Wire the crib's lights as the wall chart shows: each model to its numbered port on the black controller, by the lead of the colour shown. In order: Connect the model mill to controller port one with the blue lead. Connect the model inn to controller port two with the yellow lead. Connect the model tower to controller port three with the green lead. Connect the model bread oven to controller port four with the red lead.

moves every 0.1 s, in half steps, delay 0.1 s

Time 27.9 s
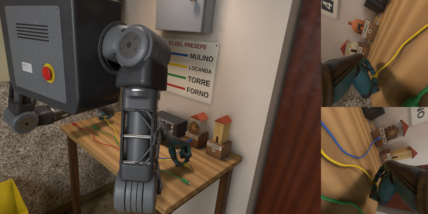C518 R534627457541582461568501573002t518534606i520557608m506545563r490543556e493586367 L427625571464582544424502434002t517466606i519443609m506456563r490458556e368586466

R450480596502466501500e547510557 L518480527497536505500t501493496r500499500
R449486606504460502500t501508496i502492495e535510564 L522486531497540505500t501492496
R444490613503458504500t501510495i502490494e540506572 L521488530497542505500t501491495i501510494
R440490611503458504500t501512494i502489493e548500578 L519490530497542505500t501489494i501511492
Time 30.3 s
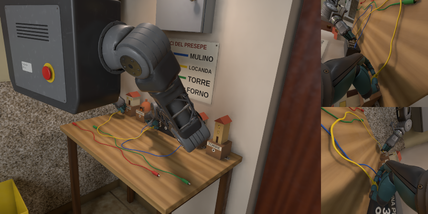C518 R499624543531586541431491571002t518534607i519557608m506545562r490543555e531573422 L449623598527584548431482570002t518466606i520443608m506455562r490457556e374560521

hold
R503502504504500497500 L503500504498500504500
R508502506504500496500 L507500508495500506500
R510502507504500496500 L512500508495500506500
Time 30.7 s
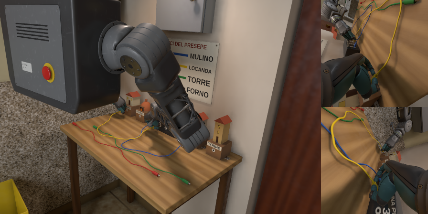C518 R500624543532585542430491571002t518534607i520557608m506545562r490543555e530573422 L449623598525585547432481571002t518466606i520443608m506455562r490457556e374560522

R511500510504500496500 L512500508496500504500
R508500506 L507500508
R508498506 L504498509
R505500507 L506500505
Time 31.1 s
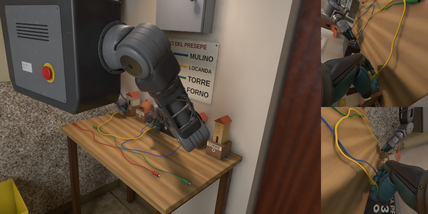C518 R502624545534583544430491571002t518534607i520557608m506545562r490543555e530573423 L451623600523586545432482571002t518466606i520443608m506455562r490457556e380558524

R502502505 L506504501
R503502504 L505502503
R507500504 L506498505
R510498507 L507494508
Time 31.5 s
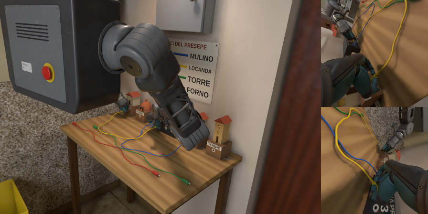C518 R502624546534583544430491571002t519534606i520557608m506545562r490543555e530572424 L452623601523587544432482571002t518466606i520443608m506455562r490457556e382558525

R512498508t500508496 L507496508
Rt500510495i501491494 L507496508t501492496i501509495
Rt500512494i501489493 Lt501490495i501511494
Rt500513493i501488492 Lt501488494i501512493
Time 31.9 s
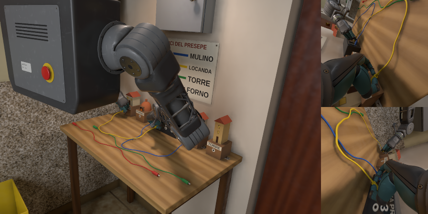C518 R503624546534583544430491571002t519534606i519557608m506545562r490543555e531572424 L452623601523587544432482571002t518466606i520443608m506455562r490457556e383558526

R509496504t501515492i503486491 Lt501486493i502514492
Rt501516491i502485490 Lt501485492i502515491
Lt501484491i502516490
hold
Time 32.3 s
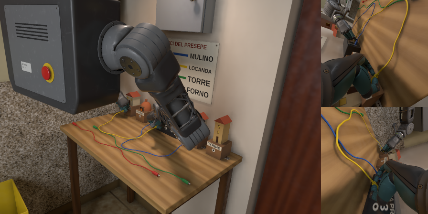C518 R503624546534583544430491571002t518534606i519557607m506545562r490543555e531572424 L453623601523587544432482571002t519466607i519443608m506455562r490457556e383558526

hold
R513496506504500497500 L508494506505500494500
R516496508504500496500t502522486i504480486r500500501 L509492509510500489500t502478486i504520486
R518496509505502494500t502523485i505479485 L512492513513500488500t502477485i504521485
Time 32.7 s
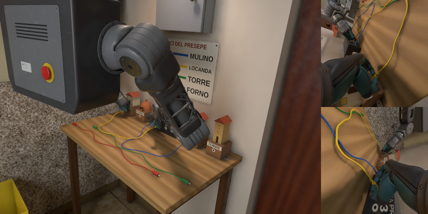C518 R503624547534583545430491570002t519534607i519557607m506545562r490543555e531572424 L453623601525585546432482571002t519466607i519443608m506455562r490457556e382558525

R521496511506502492500 L513490513513500487500t502476484i505522484
R521494511506500492500 L514488516513500487500
R523494512505500494500 L513488518513500488500
R527494513505502494500 L515486519511498487500
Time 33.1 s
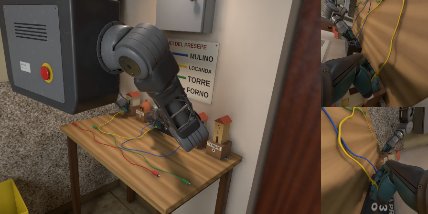C518 R503624547537580548429491570002t519534607i519557607m506545562r490543556e530572423 L453623602531580552431482570002t520466607i519444607m506455562r490457556e379561523

R526494515505502494500 L515486519510498489500t500475483
R528494516 L518486522
R530496517 L519490521504500496500
L521490521
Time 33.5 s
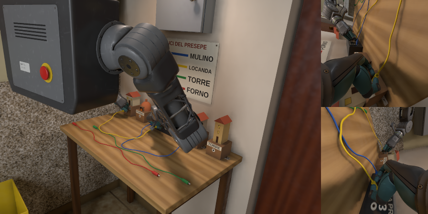C518 R504624547539578550429491570002t520534607i519557607m506545562r490543556e530573423 L454622602535575556429482568002t520466607i519444607m506455562r490457556e377562521

R531494518 L519492521
Lt501475482i505521486
hold
hold
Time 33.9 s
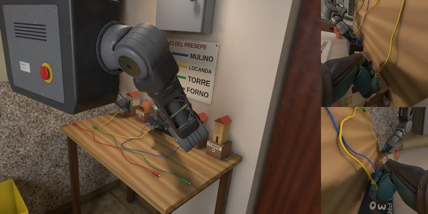C518 R505624548539577550429491570002t521534607i519557607m506545562r490543556e530573424 L455622603536574556429482568002t520466607i519444607m506455562r490457556e378562521

R520498510 L512492513
R513498506 L507494508
R507498504 L504498506
R504500502t499518489i503483489 L503500504t500480487i504517490
Rt499507497i501494497 L503498504t500493496i501506497
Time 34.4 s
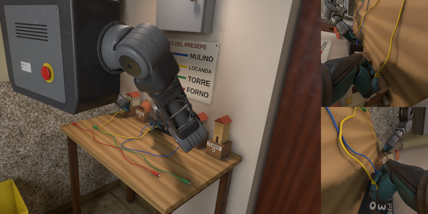C518 R505624548540577550429491570002t520534607i519557607m506545562r490543556e529573423 L455622603536574557429482568001t520466607i519444607m506455562r490457556e377562520

Rt500499500i500501500 Lt500501500i500499500
Rt500496501i499503500 Lt501504500i500497500
Rt500496500i499504500 Lt500505500i499495500
Rt500497500 Lm500500501r500501501
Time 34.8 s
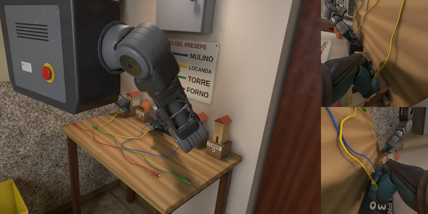C518 R505624548540577550429491570004t520533607i519558607m506545562r490543556e529574423 L455622603536574557429482568003t520467607i519443607m506455562r490457556e377563520

Ri500502500m500499502r500499502 Lt499500499i500497500m500501506r500502505
Lt499499499i500498500r500503506
R498498499t499501500m500499505r500498504 L498498499t498499499m500500506r500502506
R492488494t498501500i500501500m500500506r500499505 L494490495m500500506r500501505
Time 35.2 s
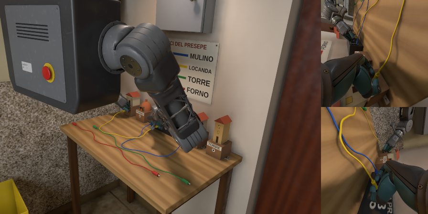C518 R505624548540577550429491570008t520530607i518562608m506544564r490542558e529573423 L455621603536574557429482568008t519470607i518438607m506456567r490459560e377562520

R486478488m500500506r500499505 L487480489t499499500m500500505r500500504
R487478489m500500506r500499505 L487480489
R493482492t499500499 L491482491m500500502
R493478492m500500503 L493476492499500502500
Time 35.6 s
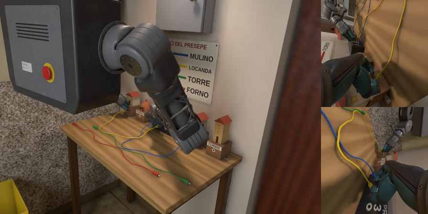C518 R503620546540577550429491570007t519531607i518563608m506544571r490541564e529574421 L453618602536574557429482568007t518469606i518437607m506456573r490460565e373562519

R492474489499498502500t499500500r500500501 L489472490
R491476491 L489476490
R494480495 L492484494
R496490496 L497492496498500499500
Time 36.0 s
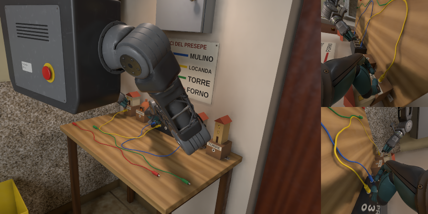C518 R501615544539577550429491570007t518531606i518563608m507544574r490540566e531574420 L451613600535574557429482568007t518469606i518437607m506456574r490460566e368561519

R499498497
hold
hold
R505498485500506500500t500497500i499503500 L496500494500494500500t499503500i499496500
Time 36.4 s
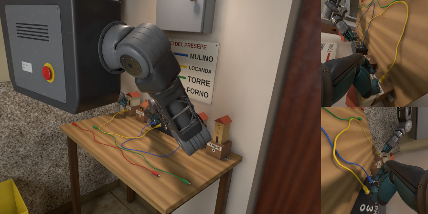C518 R501614544539577550429491570007t517531607i518563608m507544574r490540566e531574419 L450612599536575556429482568007t518469606i518437607m506456574r490460566e367561519

R509498464499514502500 L488500483499486497500
R516502432499524502500 L479500467499476497500t500503500
R524500407497534501500i500501500 L471502454497466496500
R529500389496542503500 L467500445498460495500
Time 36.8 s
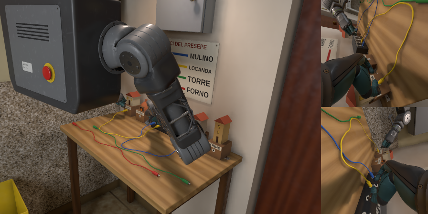C518 R504614533545578544439491579011t517528607i517566608m507544574r490540566e529578412 L447612594529575560420484558012t517472606i517434608m506456574r490460566e361562515

R532498382496544503500 L466500443498456495500
R535498381497546501500 L466500443496456494500
R537498382497546501500 L468500444497456492500
R536498384497546501500 L468500444497454492500
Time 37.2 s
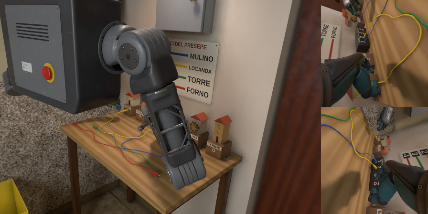C518 R512613507554580525468492594012t517528607i517566608m507544574r490540566e523584389 L439612582512575565405489530012t517472606i517433608m506456574r490460566e345561504

R536502384496548500500 L470504445496454494500e487542411
R537506382495550502500 L470508445496452494500
R537512382495552502500e467490423 L467512445496448494500
R536516384496554500500 L466516447498446495500
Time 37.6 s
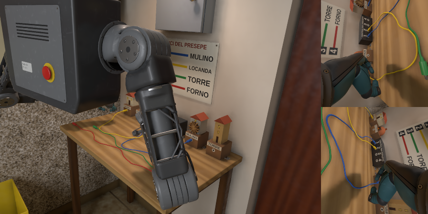C518 R520614481557582503503494600012t517528607i517566608m507544574r490540566e516583370 L431613570493577563400495495012t517472606i517433608m506456574r490460566e342568485

R538516385496556500500 L466518447498444495500
R538516385496556503500 L468518448496444494500
R538518385496554503500 L468518448496446494500
R537518391495552502500 L469516451498448495500e561518405
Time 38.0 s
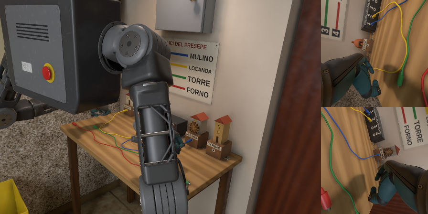C518 R527618454552583478543497590012t517528607i517566608m507544574r490540566e508580354 L422616559473580554410500455012t517472606i517433608m506456574r490460566e352580459

R532516400495548502500 L471516454497452496500e539506432
R523512427497536501500 L480512468497464496500e521500462
R516510454497524501500 L487506482499478497500e511500479
R508506479 L495502493500490500500e507500490
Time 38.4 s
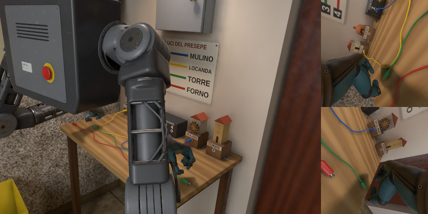C518 R533620435542582462567500574012t517528607i517566608m507544574r490540566e502575344 L416619550462582542427501432012t517472606i517433608m506456574r490460566e360581444

R501502494 Le504502497
hold
hold
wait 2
L502500501
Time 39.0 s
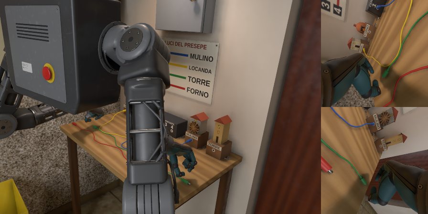C518 R534621432540582459570501571012t518528607i517566608m507544574r490540566e501574343 L415619549460582541430501428012t517472606i517433608m506456574r490460566e361582442

hold
L503500499
hold
L500500500
hold
R499510506 L504510500e497500505
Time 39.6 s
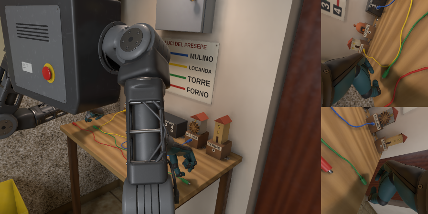C518 R534621432540582459570501571012t518528607i517566608m507544574r490540566e501574343 L416619549460582541430501428012t517472606i517433608m506456574r490460566e361582442

R496528516 L514528498e493500514
R495540520 L519540498e489500521
R495544520 L516544499500498500500e486500524
R496538512t500505500i500495500 L510540498t500495500i501505500e490500520
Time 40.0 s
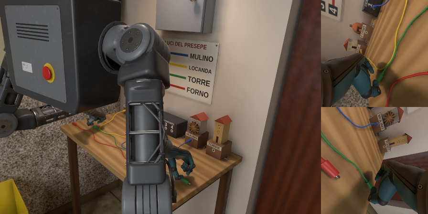C518 R533627436540582459570501571012t517528607i517566608m507544574r490540566e500576346 L419626549460582540430501428012t517472606i517433608m506456574r490460566e360582445

R497528505 L505528498e496500509
R500516500i501495500 L503516499i501505500
R501506498i501495500 L500508500i500505500
Rt500501500i500495500 Lt500499500
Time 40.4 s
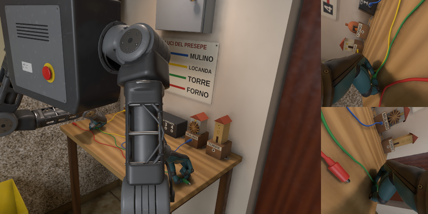C518 R533632437540582459570501571004t517533607i518561608m507544574r490540566e500578349 L420631549460582540431502428005t517468606i518439607m506456574r490460566e359582448

R497504496t500502500i500495500 Lt500498500i500504501
Rt500499500i500499500 Lt500497500i500505500
Rt501505497i501495497m500500499r500500499 Lt500501500i500501500
Rt502511493i502489493m500500497r500500497 Lt501495497i501507497m500500498r500500499
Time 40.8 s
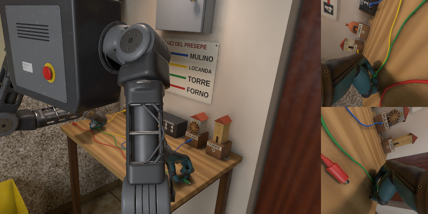C518 R533632437540582460570500571003t517533607i518558608m507544574r490540566e500578348 L420631549460582541431502428003t517466607i518441608m507456574r490460566e359582448

Rt502516491i503486491 L494506495t502488493i503512493m500500497r500500497
Rt502515492m500500497r500500497 Lt502483491i503516490m500500497
Rt502516491i503484491m500500497r500500497 Li503516490m500500497r500500497
Rm500500497 Lm500500497r500500497
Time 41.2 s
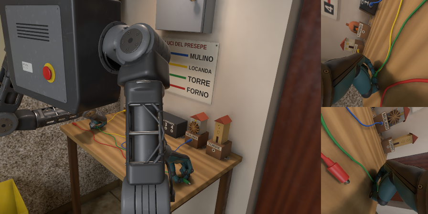C518 R533632437540582460570501571002t518534606i519558607m507544570r490540562e500578348 L420630549460582541431502428001t518464605i520441608m507456571r490460563e359582448

Rm500500497r500500497 Li502517490m500500497
Rm500500497 Lm500500497r500500497
Rm500500497r500501497 Lt502484490m500500497
Lm500500497r500499497
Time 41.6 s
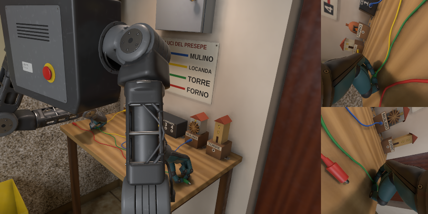C518 R533632437540582460570500571001t518534606i519557608m507544566r490540559e500578348 L420631549460582541431502428001t518465606i519441608m507456567r490460559e359582448

R497500496m500500497r500501498 L496502496
R497490496 L497492496m500500497r500499498
R500474500500498500500 L504476497500502500500
R505456507500496500500t501512494i501488493m500501499r500501499e514496498 L516458499500506500500t502485491i503516490m500499498r500499499
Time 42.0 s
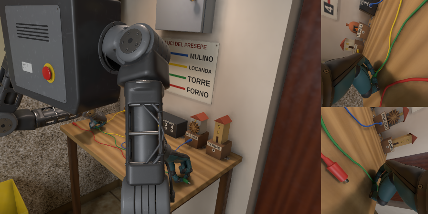C518 R532631437540582460570501571001t518534606i520557608m507544563r490541557e500578348 L420629548460582540431501428001t518465606i519442609m507456564r490458557e359582448

R513454520500488500500t501507496i501492495e527496500 L539454497499512502500t501490494i501512493
R520462532500476500500i501493496r500501499 L568462489501524503500t501493496i502509495m500499499r500499499
R529474541500466500500 L595474480500534504500i502509495
R532482547499460502500r500501500 L613484476497542505500
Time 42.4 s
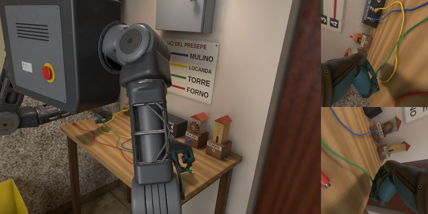C518 R536622442545582465560501580002t518534606i519557608m507545562r490543556e505577348 L431620547465582546422501438002t518465606i518442608m507455562r490457556e359582452

R536486554501458503500t500508496i501492495 L622488476497544505500
R538488555501456503500 L623488477497546505500t501490495i502510494
R537490552501456503500t501510495i502490494 L622490476497546505500t501488494i502512493m500500501
R537490552501456503500t501511494i502489493 L622490476496546504500t501487493i502513492
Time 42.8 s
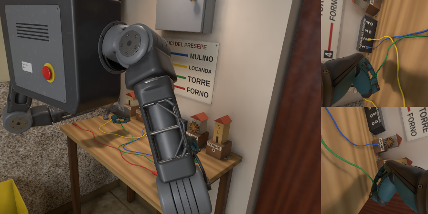C518 R544619454552583481531502595002t518534606i519557608m507545562r490543556e518574349 L458617542478581555406496467002t518465606i519442608m507455562r490457555e366586464

R536490554501456503500t501513493i502487492 L622490476496546504500t502485492i503515491
R538488555501456503500t502515492i502486491 L622490476497546505500t502484491i503516490
R536490549500456504500t502516491i504485490 L615490477497546505500t502483490i502516489
R532494543500454504500 L604492480496546504500
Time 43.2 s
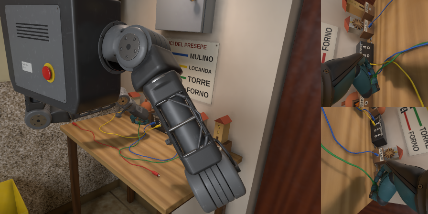C518 R551617465554584497503502600002t518534606i518557608m507545562r490543556e534567353 L482616537491581558400491497002t518465607i518442609m507455563r490457555e379587478

R527498536500454504500 L581496489496546504500
R522502527501454503500 L555502496496546504500
R517506520501454503500 L536506500496548504500
R513508513500454504500 L529506501496548504500
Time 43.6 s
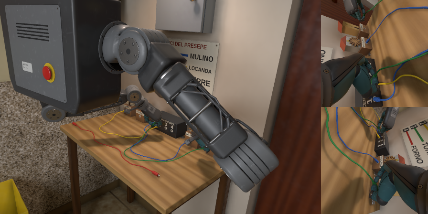C518 R557616475550585518465501594002t519534607i518557608m507545562r490543556e549556356 L502615533510582556407487535002t518465607i518442609m507455563r490457555e390584492

R516510513500456504500 L525508504496546504500
R519512512500458504500 L524510505496542504500
R515518510501466503500 L520516505498536504500
R513526509500478500500 L515526505498526504500
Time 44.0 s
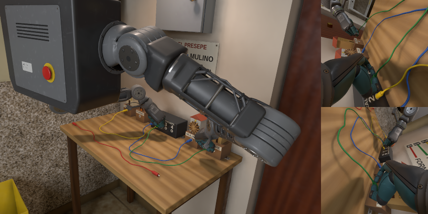C518 R560618479540586533437500577002t519534607i518557608m507545562r490543556e560544361 L508617534525583549425484564002t518465607i518442609m507455563r490457555e393578503

R505530507499486502500t500515492i503486491 L509530504497514501500t501484491i503515491
R502524505t500510495i502490494 L505522503t501489494i502511494m500500499r500499500
R502516501t499507496i501493495 L502514501t501492495i502508495
L501508498
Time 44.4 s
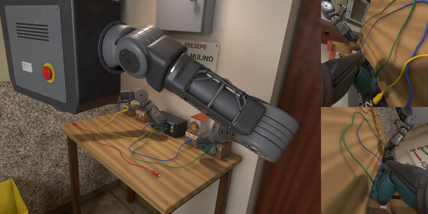C518 R561624480536586536430499572002t518534607i518557608m507545562r490543556e561544365 L510622535528584546431484571002t518465607i518442609m507455562r490457555e397576505

Lt501492496
Ri502492496
hold
hold
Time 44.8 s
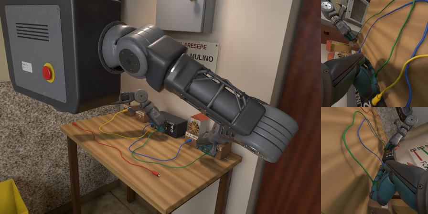C518 R561624480536586536430499572002t518534606i519557608m507545562r490543556e561544365 L510623534528584546431484571002t518465606i520442609m507455562r490456555e397577505

hold
hold
hold
R503500504504500497500 L503500504
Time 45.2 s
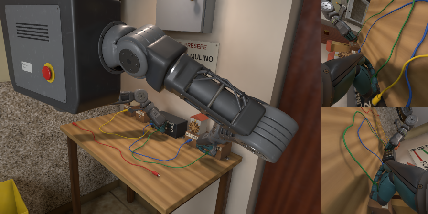C518 R561624480536586536430499572002t517534606i520557608m507545562r490543556e561544365 L510623534528584546431484571002t518465606i520442609m507455562r490456555e397577505

R506502505504500496500 L506500505
R508502506504500496500 L510500507503500499500
R510500507504500496500 L509500509
R511500505 L507498508
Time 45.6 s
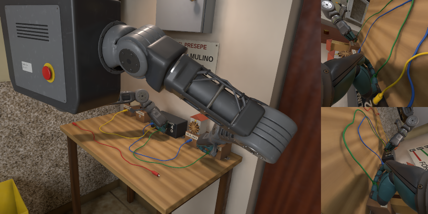C518 R563625481538584538430499572002t517534606i520557608m507545562r490543556e561545365 L512623535529584547431484571002t518465606i520442609m507455562r490456555e398576505

R509498504 L505496507
R504500506 L506500505
R501504507 L505506503
R504502506 L504502504
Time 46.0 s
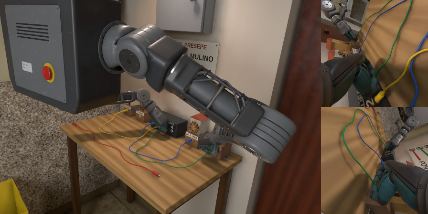C518 R564625483539583539430499572002t517534606i520557608m507545562r490543556e561545366 L513623537529583547431484570002t518465606i520442608m507455562r490456555e400576506

R508496506 L505498507
R510494507t501508496i501491494 L509494509t501491495i500509495m500500501
R512496508t501510495i501489493 L508494511t501489494i501510494
Rt501512494i501488492 L508494511t501487493i502512493
